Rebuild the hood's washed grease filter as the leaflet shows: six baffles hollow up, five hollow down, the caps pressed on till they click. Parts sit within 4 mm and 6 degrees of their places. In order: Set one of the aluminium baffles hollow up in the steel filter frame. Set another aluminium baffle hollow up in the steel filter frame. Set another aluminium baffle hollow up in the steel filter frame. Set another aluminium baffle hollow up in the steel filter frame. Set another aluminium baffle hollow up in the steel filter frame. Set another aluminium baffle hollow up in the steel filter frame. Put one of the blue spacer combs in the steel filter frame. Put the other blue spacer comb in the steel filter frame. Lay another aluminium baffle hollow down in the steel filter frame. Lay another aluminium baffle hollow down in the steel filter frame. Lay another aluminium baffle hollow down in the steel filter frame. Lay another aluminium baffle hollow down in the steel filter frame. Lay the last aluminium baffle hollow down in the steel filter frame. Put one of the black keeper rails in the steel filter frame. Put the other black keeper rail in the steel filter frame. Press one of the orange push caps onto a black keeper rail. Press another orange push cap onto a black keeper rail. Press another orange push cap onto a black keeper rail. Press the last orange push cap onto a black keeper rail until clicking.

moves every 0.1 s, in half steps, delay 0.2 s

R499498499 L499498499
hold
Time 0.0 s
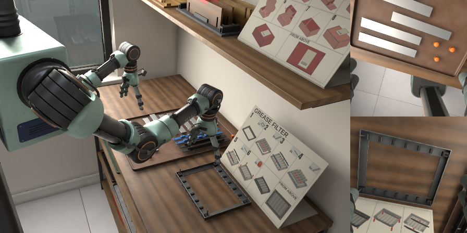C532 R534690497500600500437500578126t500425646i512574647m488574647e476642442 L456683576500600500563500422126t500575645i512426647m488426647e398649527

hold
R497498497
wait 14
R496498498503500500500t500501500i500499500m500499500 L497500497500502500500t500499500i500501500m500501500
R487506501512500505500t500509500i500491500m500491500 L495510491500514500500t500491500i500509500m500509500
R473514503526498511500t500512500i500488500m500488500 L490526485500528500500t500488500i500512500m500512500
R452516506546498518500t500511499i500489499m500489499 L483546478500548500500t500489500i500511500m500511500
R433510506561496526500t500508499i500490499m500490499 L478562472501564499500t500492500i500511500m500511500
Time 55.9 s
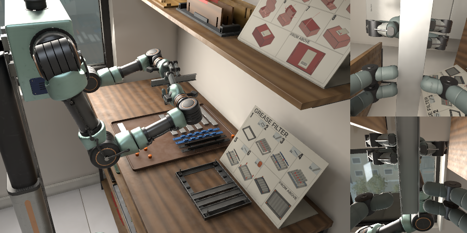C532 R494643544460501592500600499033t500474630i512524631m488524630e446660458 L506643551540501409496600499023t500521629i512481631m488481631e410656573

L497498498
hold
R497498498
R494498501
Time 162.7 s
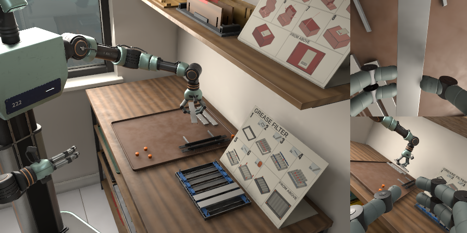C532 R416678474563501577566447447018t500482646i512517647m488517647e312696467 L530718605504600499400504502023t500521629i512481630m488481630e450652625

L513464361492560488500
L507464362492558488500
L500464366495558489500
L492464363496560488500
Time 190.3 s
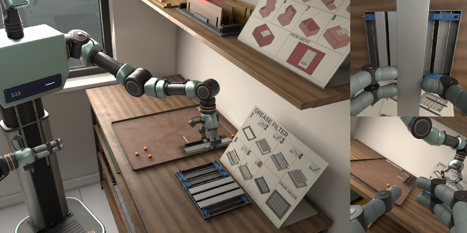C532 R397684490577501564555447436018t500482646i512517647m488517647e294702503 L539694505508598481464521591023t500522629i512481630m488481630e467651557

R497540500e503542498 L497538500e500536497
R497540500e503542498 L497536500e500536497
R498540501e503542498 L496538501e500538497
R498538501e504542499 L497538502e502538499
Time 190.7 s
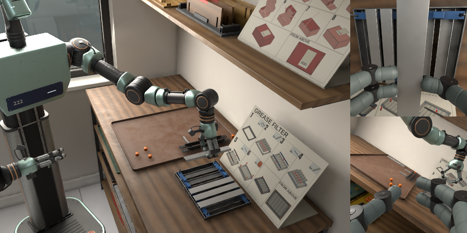C532 R397694490577501564555447436018t500482646i512517647m488517647e294711504 L539705506508598481464521591023t500522629i512481630m488481630e467660557

R497536502e503542498 L497538502e502538499
R498538501e500542497 L498536501e502536499
R498542501e502544499 L498538501e500538497
R497542500e503544498 L497538502e500538497
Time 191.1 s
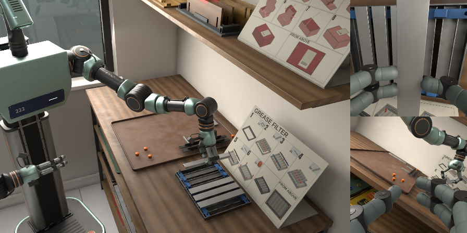C532 R397704491577501564555447436018t500482646i512517647m488517647e294722504 L539715506508598481464521591023t500522629i512481630m488481630e467671557

R497534500e502542496 L497534502e502538499
R498524501e502540493 L497524502e502532499
R498510501e504524495
hold
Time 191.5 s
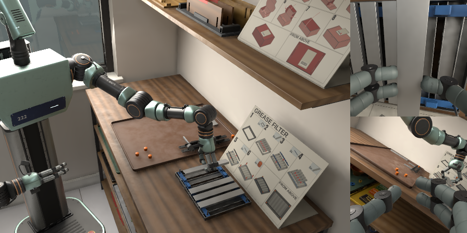C532 R397712490577501564555447436018t500482646i512517647m488517647e294728504 L539722506508598481464521591023t500522629i512481630m488481630e467678557

hold
R497500502 L497500502
hold
L497500500
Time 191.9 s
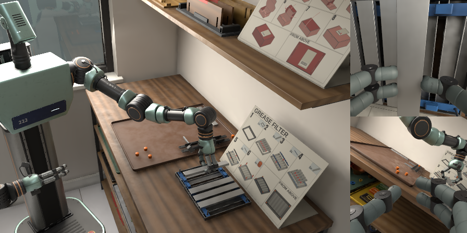C532 R397713490577501564555447436018t500482646i512517647m488517647e294731503 L539723506509598481464521591023t500522629i512481630m488481630e467680557

L497506500
L500518500
L500534500499500498500
L502542499499498498500
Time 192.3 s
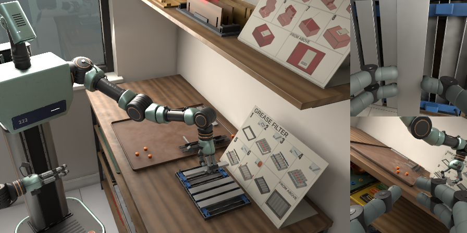C532 R397713490577501564555447436018t500482646i512517647m488517647e294731503 L539724505508598481463521591023t500522629i512481630m488481630e467681557

L502540499500498497500
L502526499
L500514500
hold
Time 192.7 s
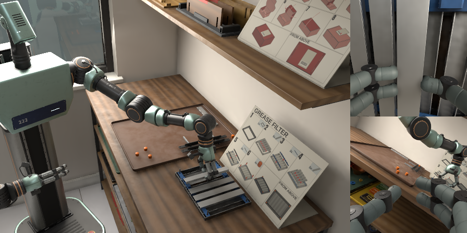C532 R397713490577501564555447436018t500482646i512517647m488517647e294731503 L540732505509598481463521590023t500522629i512481630m488481630e466682557

hold
hold
hold
hold
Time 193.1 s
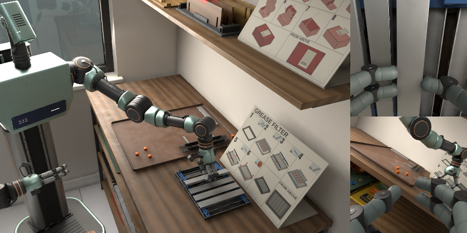C532 R397713490577501564555447436018t500482646i512517647m488517647e294731503 L541734505510598481463521590023t500522629i512481630m488481630e466682557

L497496502498500501500
L497498502
L498502504
L500506503
L498508501
hold
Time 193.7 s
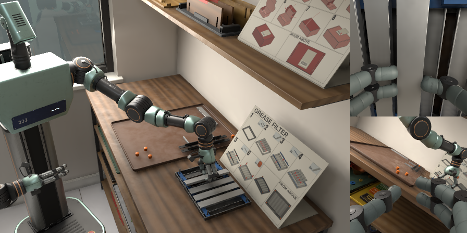C532 R397713490577501564555447436018t500482646i512517647m488517647e294731503 L541735505509598480463522590023t500522629i512481630m488481630e466682557

hold
L497498502
hold
Rt500501500m500499500 Lt500495499i500504499m500505498
